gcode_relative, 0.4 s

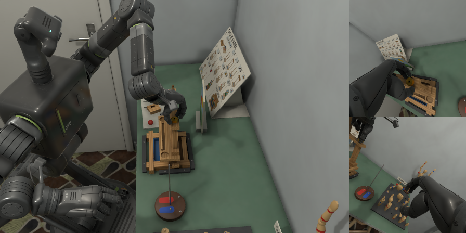R 371 -314 311, 38 18 -91, 82 38 42, 46, tips 15 16 124, 24 77 125, 6 77 125, -10 40 66, -21 39 59. L 441 73 295, 2 0 -100, -48 -88 -1, 31, tips 15 -24 124, 24 -69 125, 6 -70 125, -10 -40 66, -21 -40 60. Base. Camera 647 -621 1021, -20 68 -71, 96 28 0

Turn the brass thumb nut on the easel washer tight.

T1 G91 G1 X0.6 Y0.4 Z-0.1 A0.0 B0.0 C0.0 S45.7
T2 G91 G1 X0.7 Y0.3 Z-0.2 A0.1 B-0.2 C22.0 S24.8
T2 M100 (thumb) 0.9 -3.1 -0.6
T2 M100 (index) 0.0 2.5 -0.5
T2 M100 (middle) 0.0 3.1 -0.1
T2 M100 (ring) 1.1 -0.1 0.9
T2 M100 (little) -0.3 1.0 -0.2
